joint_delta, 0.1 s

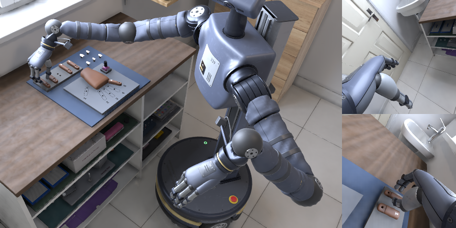R joints 63 29 -30 46 64 -70 -38, 728 -315 57, 3 3 -100, 81 58 4, 22, tips 15 29 124, 24 65 125, 6 65 125, -10 41 66, -21 39 59. L joints -27 67 67 127 83 -97 16, 350 458 232, 0 0 -100, -100 0 0, 96, tips 15 12 123, 21 -106 124, 4 -106 125, -13 -107 122, -28 -104 102. Torso joints 578. Base. Camera 622 866 1032, -27 -63 -73, -95 31 8

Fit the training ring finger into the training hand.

R490497502493500512491501t500499500i500499500m500501500r500500500l500500500 B500500500
